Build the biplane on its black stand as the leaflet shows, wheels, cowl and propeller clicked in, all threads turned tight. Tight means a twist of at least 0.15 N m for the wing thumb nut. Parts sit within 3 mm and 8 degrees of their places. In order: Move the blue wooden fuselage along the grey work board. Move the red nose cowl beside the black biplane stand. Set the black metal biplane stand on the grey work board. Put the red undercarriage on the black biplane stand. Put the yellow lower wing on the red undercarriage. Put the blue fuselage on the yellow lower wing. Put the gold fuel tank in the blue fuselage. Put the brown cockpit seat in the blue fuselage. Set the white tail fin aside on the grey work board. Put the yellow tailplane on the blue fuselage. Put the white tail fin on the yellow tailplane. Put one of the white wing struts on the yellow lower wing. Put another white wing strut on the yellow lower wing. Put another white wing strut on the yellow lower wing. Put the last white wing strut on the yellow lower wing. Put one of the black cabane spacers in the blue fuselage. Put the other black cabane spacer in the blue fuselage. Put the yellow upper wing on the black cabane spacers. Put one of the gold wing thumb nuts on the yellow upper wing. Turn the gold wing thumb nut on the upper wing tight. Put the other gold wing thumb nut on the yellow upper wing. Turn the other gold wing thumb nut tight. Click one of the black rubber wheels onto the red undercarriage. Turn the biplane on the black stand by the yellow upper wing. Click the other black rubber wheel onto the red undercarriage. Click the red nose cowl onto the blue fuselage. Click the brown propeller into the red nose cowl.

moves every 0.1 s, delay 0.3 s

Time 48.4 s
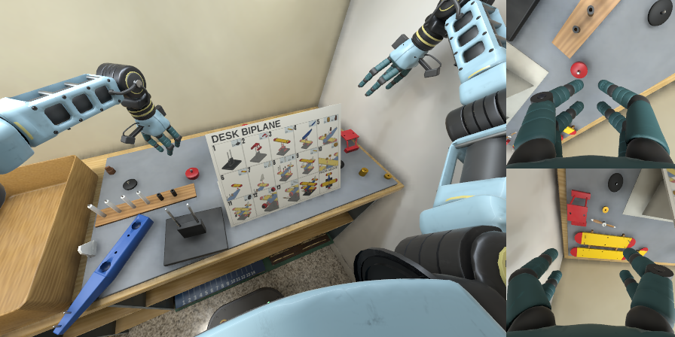C551 R603574394480593531412497453090t519447631i519553631m481553631r481447631e598545305 L432599354506599511409500542019t519518631i519482631m481482631r481518631e412538273 E479550

R507568504502507499500
R505559502502505499500
R503545500501503499500
R502532499
R500517498
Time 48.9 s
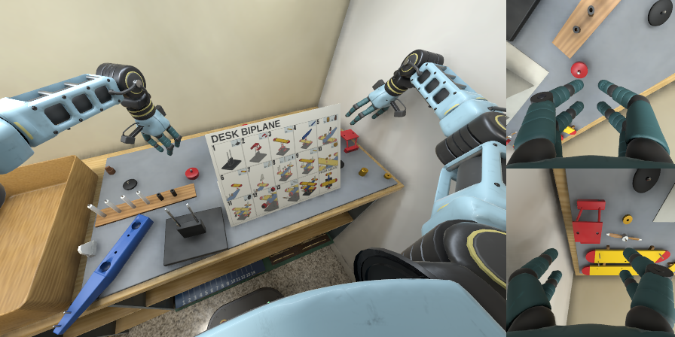C551 R607606398486593534407499464090t519447631i519553631m481553631r481447631e600556303 L431599354506599511409500542019t519518631i519482631m481482631r481518631e412538273 E479550

hold
hold
R499499498
hold
R499500498
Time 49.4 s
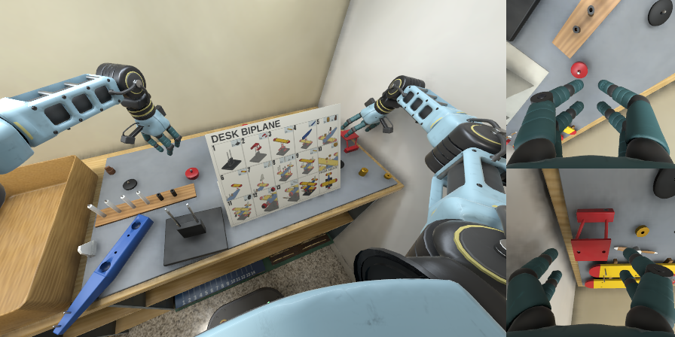C551 R608617398487593535406500466090t519447631i519553631m481553631r481447631e599558304 L431599354506599511409500542019t519518631i519482631m481482631r481518631e412538273 E479550

R500506496
R500514495
R501522494
R500526495
R500523497
R499517498
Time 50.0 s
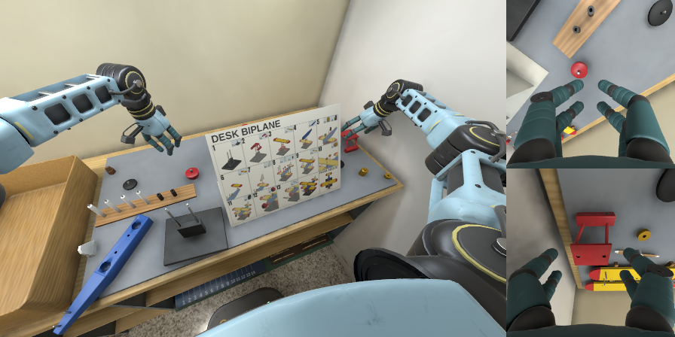C551 R608621397487593535406500466090t519447631i519553631m481553631r481447631e599560303 L432599354506599511409500542019t519518631i519482631m481482631r481518631e412538273 E479550

R499509498
hold
hold
hold
hold
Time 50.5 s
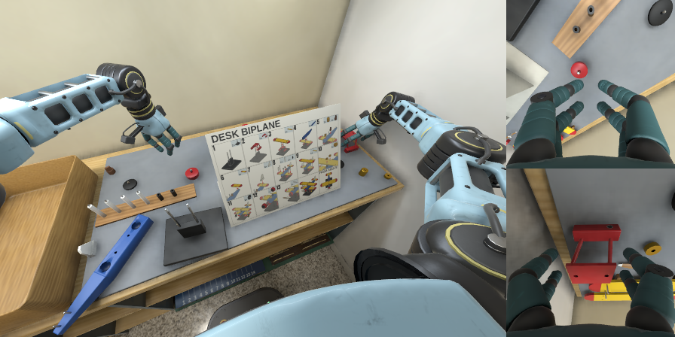C551 R608629397487593535406500466090t519447631i519553631m481553631r481447631e598563304 L431599354506599511409500542019t519518631i519482631m481482631r481518631e412538273 E479550

hold
R499498497
hold
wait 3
Rm500485501r500514501
Rm500479501r500521501
